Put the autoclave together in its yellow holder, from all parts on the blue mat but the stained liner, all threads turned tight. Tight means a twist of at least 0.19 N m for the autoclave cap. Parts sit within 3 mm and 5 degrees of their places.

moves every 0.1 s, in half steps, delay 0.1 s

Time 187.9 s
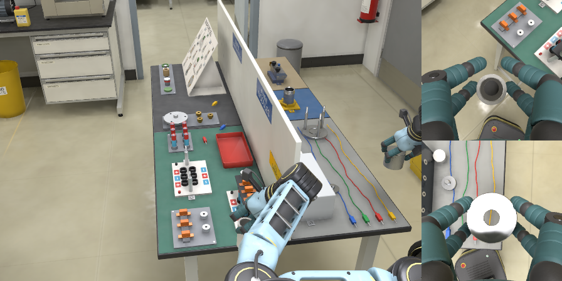C532 R644693539490586550598500521042t519471631i519529631m481531630r481469631e726655500 L522683453447576536557501582016t519518629i519486628m481475631r481525631e526644362

B502436543
B502438542
B502439541
B501441539
B501442538
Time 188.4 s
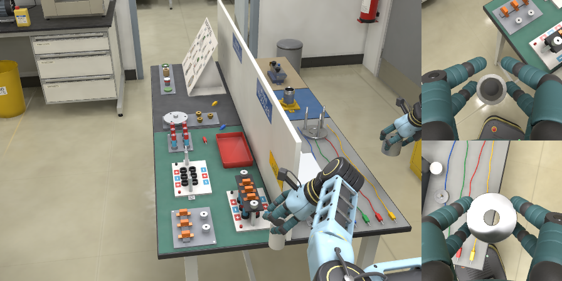C532 R648693556483586548594500535042t519471631i519529631m481531630r481469631e733655525 L539683453442576528544501590016t519518629i519486628m481475631r481525631e553644363

B501444537
B501447536
B501449534
B501451533
B501453532
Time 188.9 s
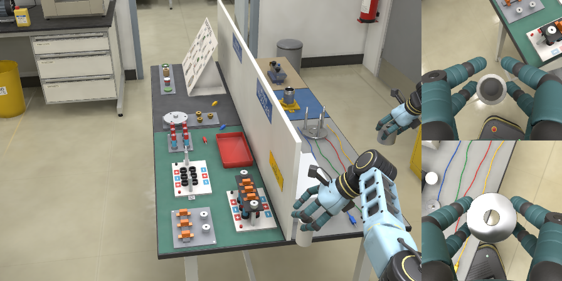C532 R650693572476586545588500548042t519471631i519529631m481531630r481469631e738655554 L556683455439576520531501595016t519518629i519486628m481475631r481525631e582644368

B501455530
B501457528
B501460526
B500463525
B500465523
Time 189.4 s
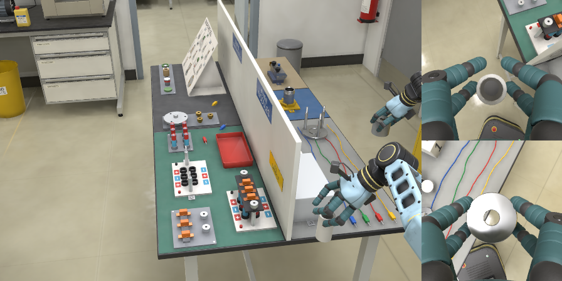C532 R649693585471586542582500557042t519471631i519529631m481531630r481469631e739655577 L569683459437576513520501598016t519518629i519486628m481475631r481525631e605644375

B500468522
B500471520
B500474518
B500476515
B500479513
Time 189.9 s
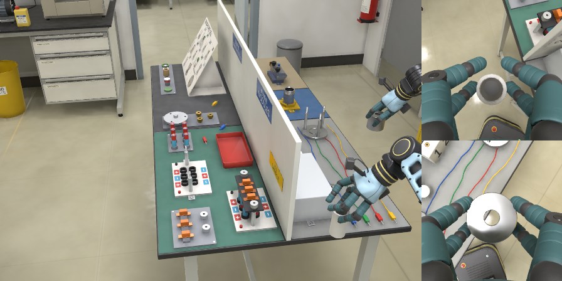C532 R647693595468586539577500564042t519471631i519529631m481531630r481469631e738655596 L579683462436576507512501599016t519518629i519486628m481475631r481525631e622644382

B500482512
B500485510
B500488508
B500492506
B500495504
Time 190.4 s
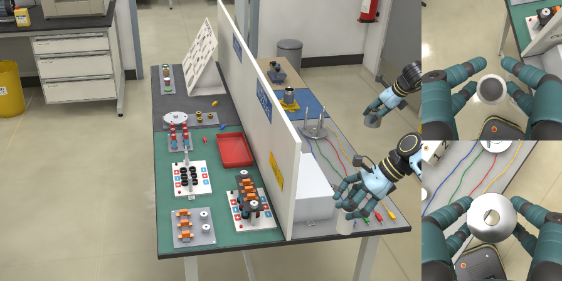C532 R646693600466586538574500567042t519471631i519529631m481531630r481469631e737655602 L583683464436576505508501600016t519518629i519486628m481475631r481525631e628644385

hold
hold
hold
hold
hold
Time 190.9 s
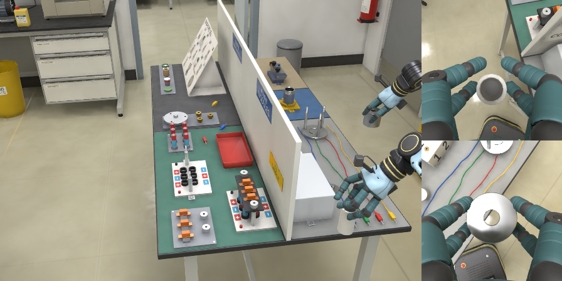C532 R646693600466586538574500567042t519471631i519529631m481531630r481469631e737655604 L583683464436576504507501600016t519518629i519486628m481475631r481525631e630644385

hold
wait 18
B500499501
B500497501
B501496501
B501494502
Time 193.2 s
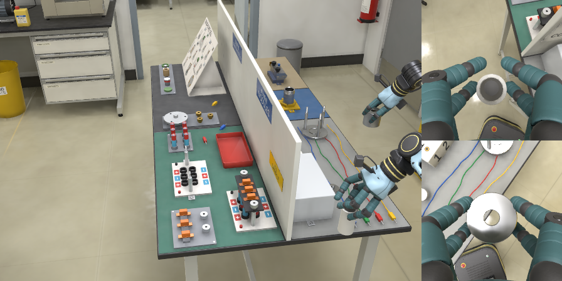C532 R646693600466586538574499567042t519471631i519529631m481531630r481469631e737655604 L584683464436576504507500600016t519518629i519486628m481475631r481525631e630644386

B501493503
B501492503
B502492503
Ri501477493m501473492r501528491 B502491504
B501490504
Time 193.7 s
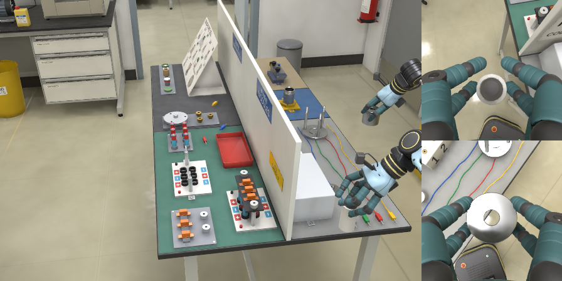C532 R646693603465586538573500568042t519471631i519529631m481531630r481469631e737655608 L585683467436576504506501600016t519518629i519486628m481475631r481525631e632644389

B501490504
B502490504
B502490504
B501491503
B501492503
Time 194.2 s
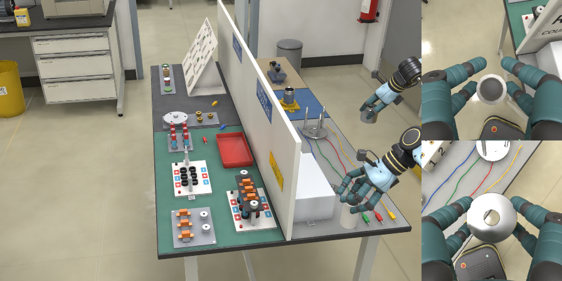C532 R646693608465586537572500569042t519471631i519529631m481531630r481469631e736655614 L587683470436576502505501600016t519518629i519486628m481475631r481525631e635644393

B501492503
B501493503
B501495502
B501496501
hold
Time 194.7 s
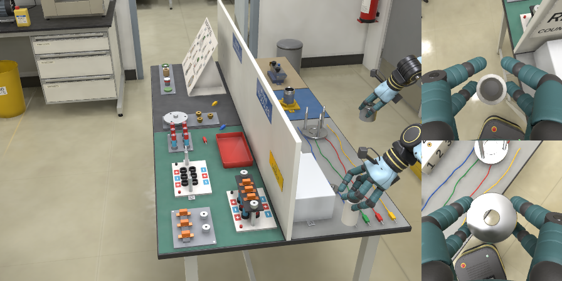C532 R646693610464586537571500570042t519471631i519529631m481531630r481469631e736655617 L588683472436576502504501600016t519518629i519486628m481475631r481525631e637644395

hold
B500499501
B500498501
B501496502
B501494502
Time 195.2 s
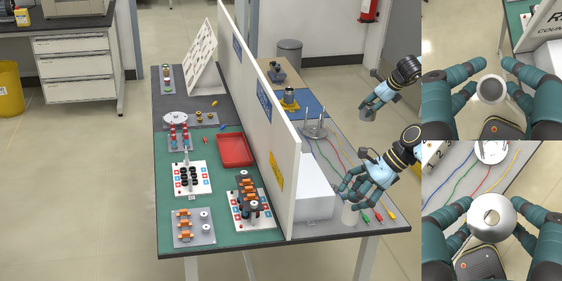C532 R645693611464586537571499570042t519471631i519529631m481531630r481469631e736655618 L588683472436576502503500600016t519518629i519486628m481475631r481525631e638644396

B501493503
B501493503
B502492503
B502490503
B501490504
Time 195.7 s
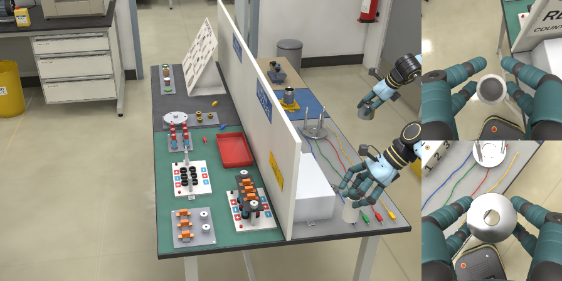C532 R645693614464586536570500571042t519471631i519529631m481531630r481469631e736655622 L589683475436576501502501600016t519518629i519486628m481475631r481525631e639644399

B501490504
B502490504
B502490504
B501491504
B501491503
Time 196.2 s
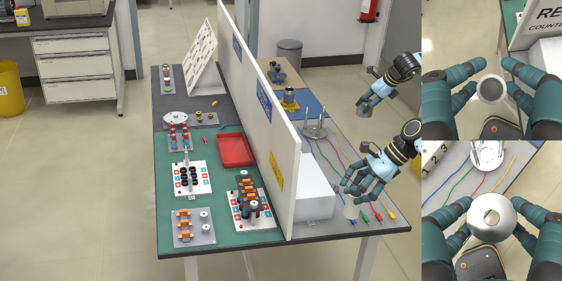C532 R644693619463586536569500572042t519471631i519529631m481531630r481469631e735655628 L591683479436576500501501600016t519518629i519486628m481475631r481525631e643644403

B501492503
B501494503
B501495502
B501496501
B501497501
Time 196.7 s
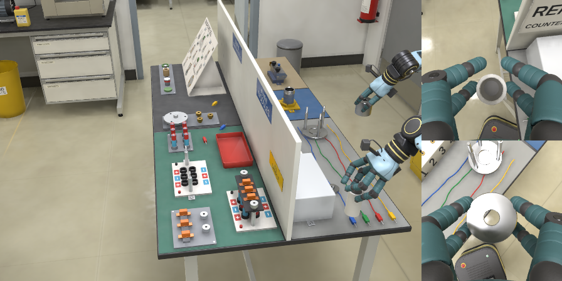C532 R644693621463586535569500573042t519471631i519529631m481531630r481469631e735655631 L592683480436576499500501600016t519518629i519486628m481475631r481525631e644644406

hold
hold
B500498501
B500496501
B501495502
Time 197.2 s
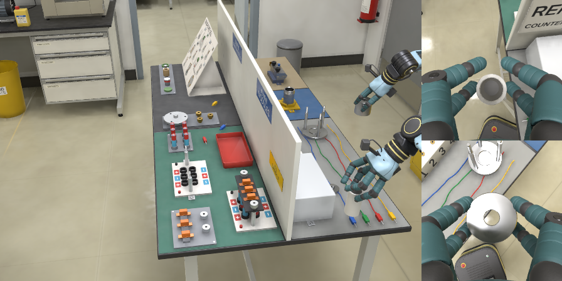C532 R644693621463586535568499573042t519471631i519529631m481531630r481469631e734655632 L592683481436577499500500600016t519518629i519486628m481475631r481525631e645644407

B501494503
B501492503
B501491503
B502490504
B502490504
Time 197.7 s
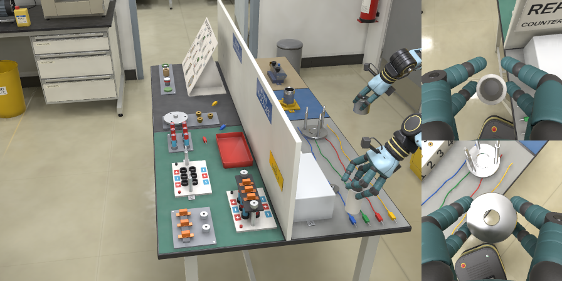C532 R644693625463586535567500574042t519471631i519529631m481531630r481469631e734655637 L594683484436576498498501600016t519518629i519486628m481475631r481525631e647644410

B502490504
B502490504
B501490504
B501491503
B501492503
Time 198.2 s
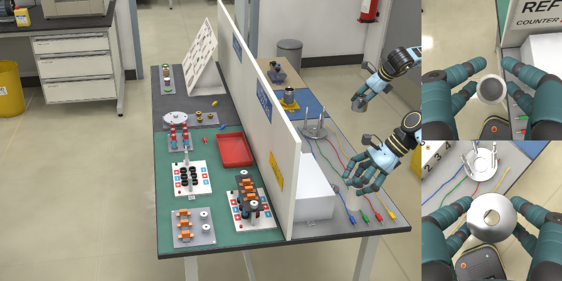C532 R643693629462586534566500575042t519471631i519529631m481531630r481469631e733655642 L595683487436577498497501600016t519518629i519486628m481475631r481525631e649644414

B501493503
B501494502
B501495502
B501497501
hold
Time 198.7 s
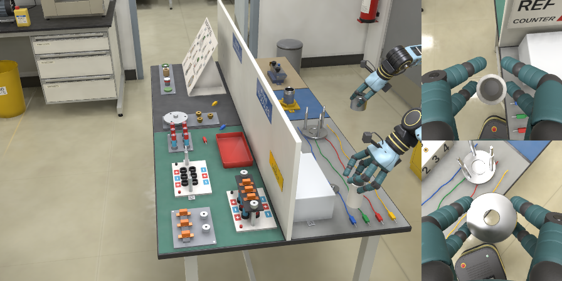C532 R643693632462586534566500575042t519471631i519529631m481531630r481469631e733655646 L596683489436576497496501600016t519518629i519486628m481475631r481525631e651644417

B500499500
B500498501
B500497502
B501496502
B501494502
